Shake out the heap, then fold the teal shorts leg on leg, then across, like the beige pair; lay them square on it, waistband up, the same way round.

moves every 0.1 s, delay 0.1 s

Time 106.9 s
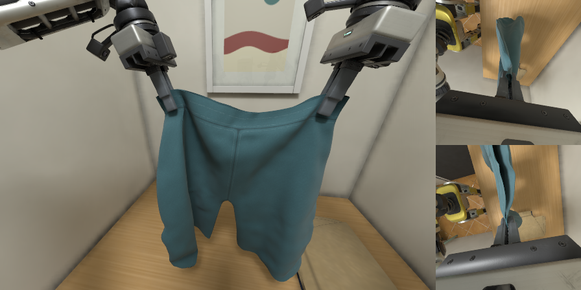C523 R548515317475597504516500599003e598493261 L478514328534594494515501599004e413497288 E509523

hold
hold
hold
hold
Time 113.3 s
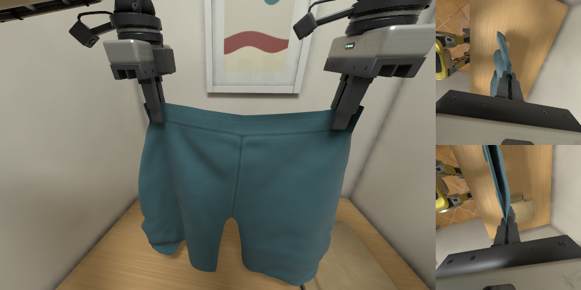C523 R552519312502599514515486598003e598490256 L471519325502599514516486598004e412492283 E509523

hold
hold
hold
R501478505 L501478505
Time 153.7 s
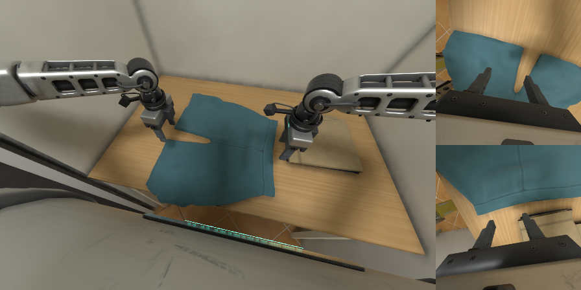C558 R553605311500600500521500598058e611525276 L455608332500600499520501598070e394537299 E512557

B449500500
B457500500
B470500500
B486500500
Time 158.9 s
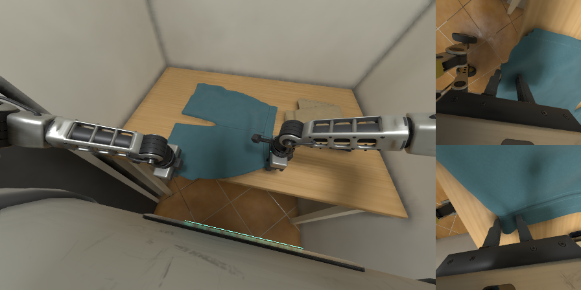C557 R552636313501600505521495598026e603542279 L461637307503599514520486597028e394551293 E512557

R501503504500500500493 L500501505500500500492
R501502504 L501501506
R502502504499500500493 L501501505500500500492
R502503505 L501501506
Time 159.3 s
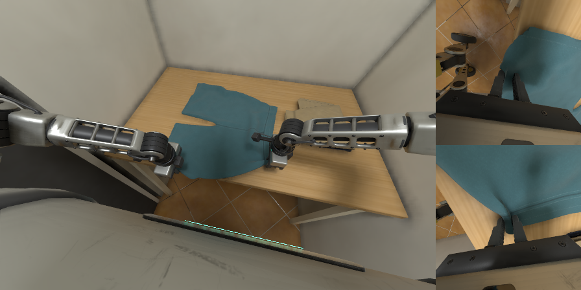C557 R552636314500600505521495598012e603542279 L461636309503599514521486597014e395551293 E512557

R502503504500500499494 L501501507500500500493
R502503504500500499494 L501501509500500500493
R502503504 L501501511501499500495
L501501511502499500495
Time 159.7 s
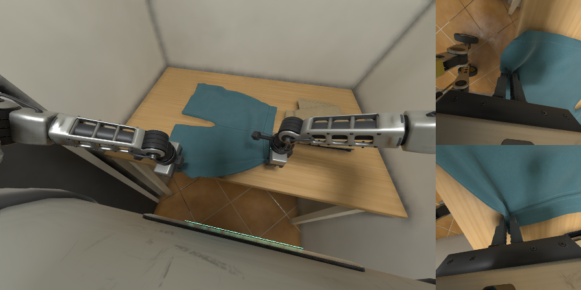C557 R552636316501600505520495598009e603542280 L461636309502599511521488597009e395551294 E512557

hold
hold
hold
hold
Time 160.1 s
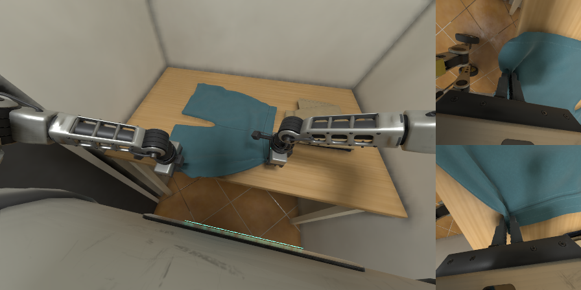C557 R552636316501600505520495598009e602543280 L461636309502599511521489597006e395551295 E512557

L500502507504500499514
L499501502504500499532
L498499491
L498498491500499500516
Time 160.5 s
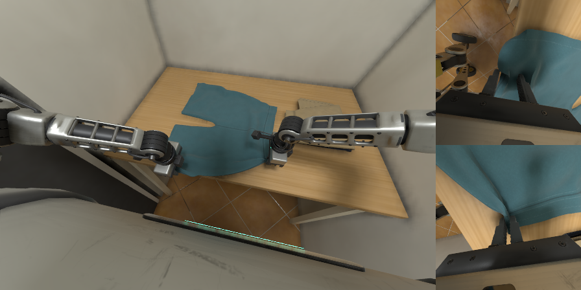C557 R552636316501600504520495598009e603542279 L461636309503599513521486597038e395551293 E512557

L498498492
L498498493500500500506
L498498494
L499499496
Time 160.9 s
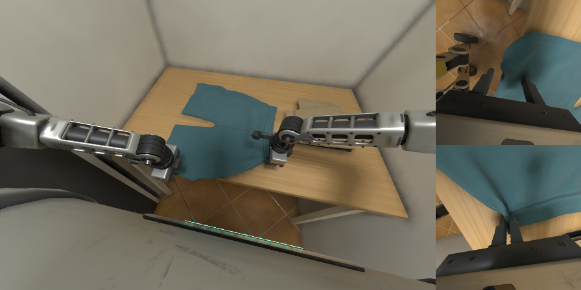C557 R552636316501600505520495598009e602542280 L460635305503599513520486597060e393551292 E512557

hold
hold
hold
L500501500495500501500
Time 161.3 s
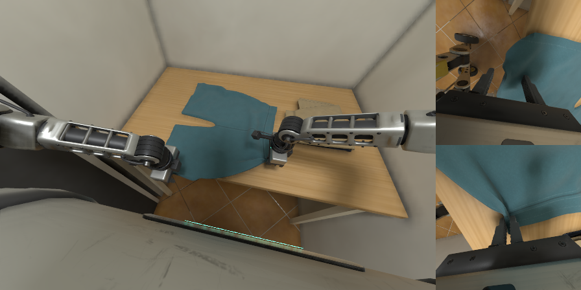C557 R552636316501600505520495598009e602542280 L460635304503599513520486597060e393550291 E512557

L500502500490500503500
L501502500488500503500
L501501500489500502500
L500500500493500501500
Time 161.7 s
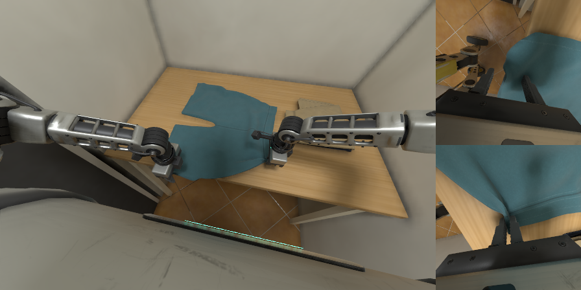C557 R552636316501600505520495598009e602542280 L460635304500600499520501598060e395550294 E512557

hold
hold
hold
L500501501
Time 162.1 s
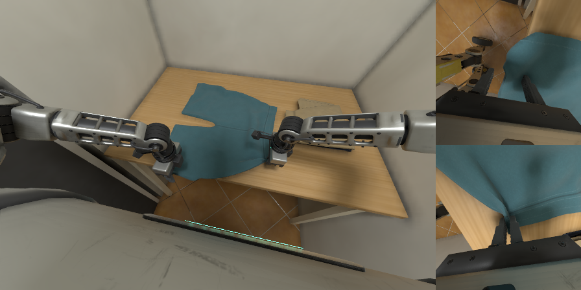C557 R552636316501600505520495598009e602542280 L460635304499600495520505598060e396550295 E512557

L500502500
hold
L500501501
L501501503
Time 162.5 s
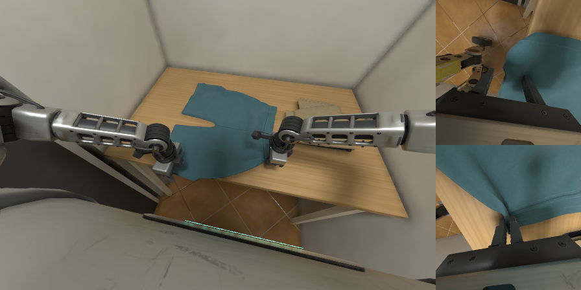C557 R552636316501600505520495598009e602542280 L460635304499600495520505598060e396550295 E512557

L502501505
L502501508
L502502510
L502502511
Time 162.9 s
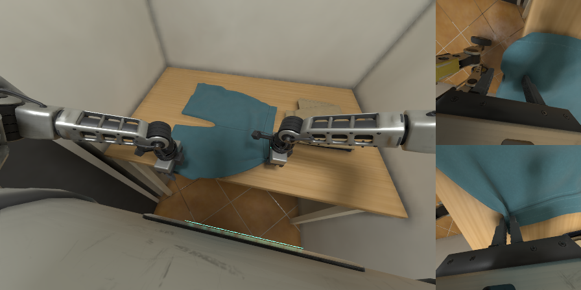C557 R552636316501600505520495598009e602542280 L461636306499600496520505598060e397550296 E512557

L502502511
L502502512
L502502512
L502502512
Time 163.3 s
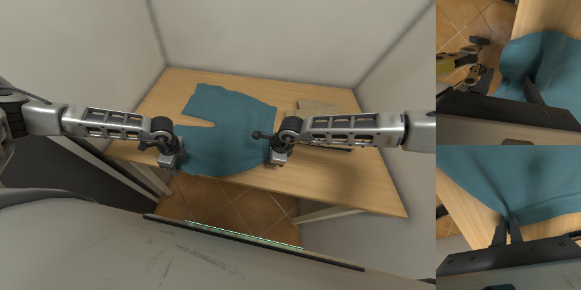C557 R552636316501600505520495598009e602542280 L461636311499600496521504598060e398550297 E512557

L502502512
L502502510
L502502508
L501502507
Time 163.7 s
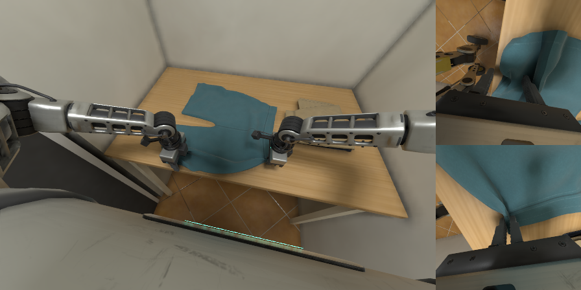C557 R552636316501600505520495598009e602542280 L462636315499600496521504598060e400551299 E512557

L501503505
L500503503
L500502501
hold
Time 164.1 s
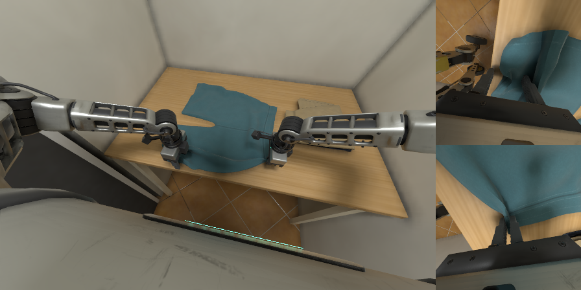C557 R552636316501600505520495598009e602542280 L463636317499600496521504598060e401551299 E512557

hold
L500503500500500500500
L500503500502500500500
L499504500503500500500
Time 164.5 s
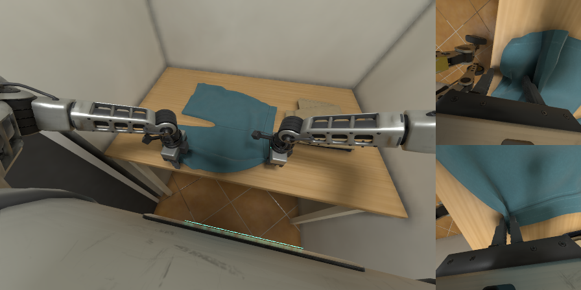C557 R552636316501600505520495598009e602542280 L463636317499600497521503598060e401551299 E512557

L500503499504500500500
L500503499503500500500
hold
L500502500500500500493
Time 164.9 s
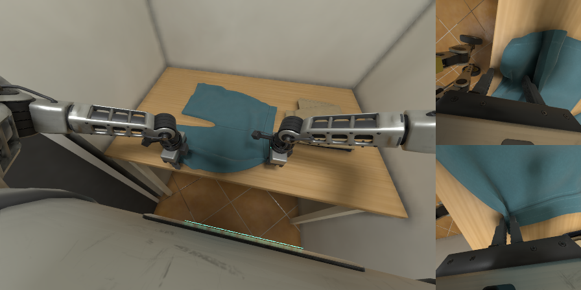C557 R552636316501600505520495598009e602542280 L463636317500600502521498598060e400551299 E512557

L500502502
L500502503499500500494
L501502504
L501502504499500500493
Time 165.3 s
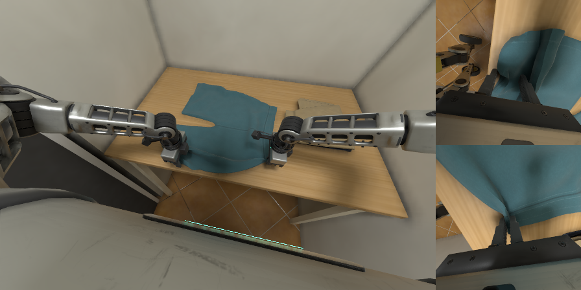C557 R552636316501600505520495598009e602542280 L463636318500600502521498598047e400551299 E512557

L500502504
L500502504500500500492
L501502504
L501502504500500500494
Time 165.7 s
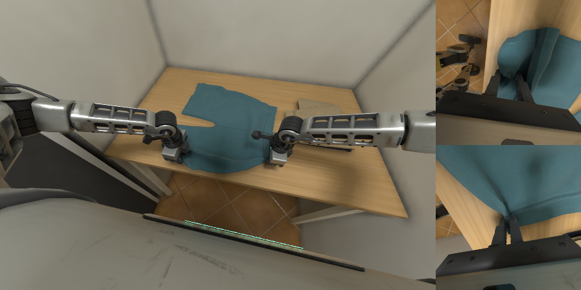C557 R552636316501600505520495598009e602542280 L463636320500600502521498598031e401551299 E512557

L501503505
L501503504499500500493
L501502504
L500503504500500500494
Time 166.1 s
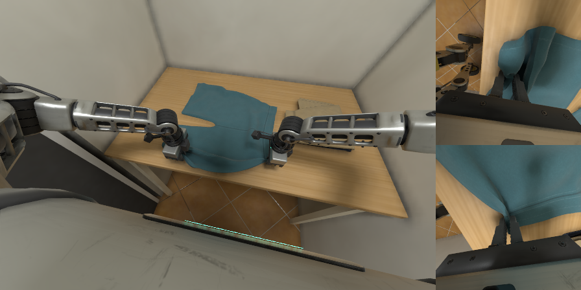C557 R552636316501600505520495598009e602542280 L464636322500600502521498598018e401551300 E512557

L500503504
L500502504500500500494
L501503505499500501494
hold
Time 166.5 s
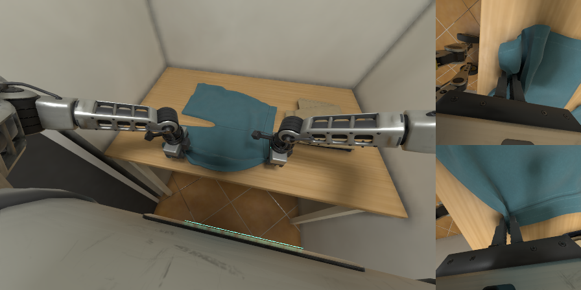C557 R552636316501600505520495598009e602542280 L464636323501600502521498598008e402551300 E512557

L500503502500500500500
hold
L499503500
hold
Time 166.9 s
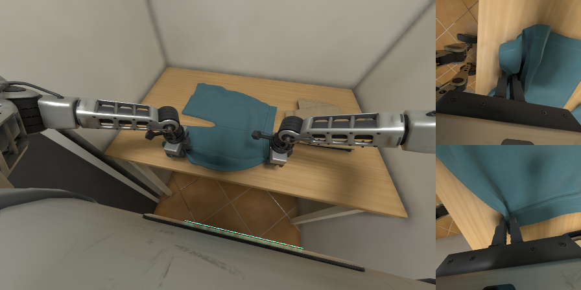C557 R552636316501600505520495598009e602542280 L464636324500600502521498598008e402551301 E512557

hold
R501500501499500500500 L500498500
R501496502498500501500 L500492501499500500500
R502492503498500501500 L500485503
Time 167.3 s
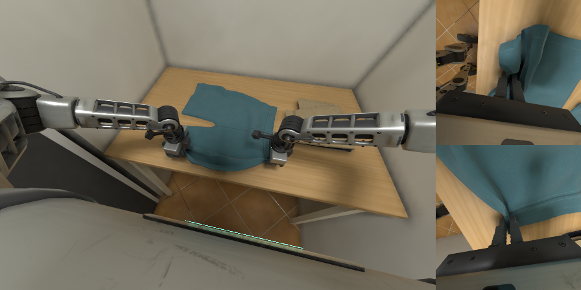C557 R552636316501600504520496598009e602542280 L464635324500600502521498598007e402551300 E512557

R502488504497500500500 L500479503499500501500
R501485505 L501475504499500501490
R501485506498500500500 L502473506499500500500
R502486505 L502473507
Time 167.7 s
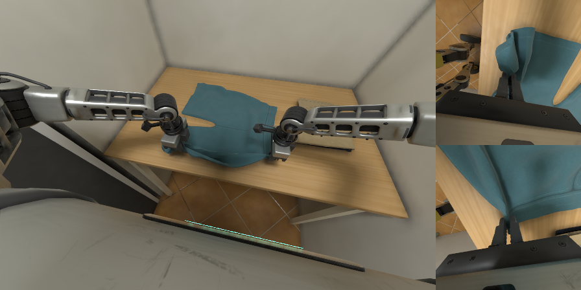C557 R553630318500600500520500598009e603540280 L465625326500600500521500598005e401547301 E512557

R502487505 L502472508
R502488505 L502473510
R502488505 L502473511
R502489505 L503474512
